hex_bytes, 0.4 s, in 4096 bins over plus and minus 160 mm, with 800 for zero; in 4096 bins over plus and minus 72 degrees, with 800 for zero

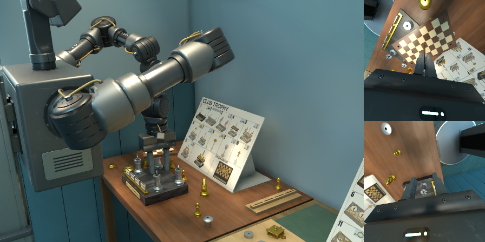R -96 503 1113, 0 100 0, -90 0 -43, 40. L -121 434 1410, 1 100 1, 55 -1 83, 5. Base. Camera 674, -1 30 95, 100 4 0

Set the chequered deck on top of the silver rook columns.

800800800800800800A226134C48237F58025C5FFF800800800
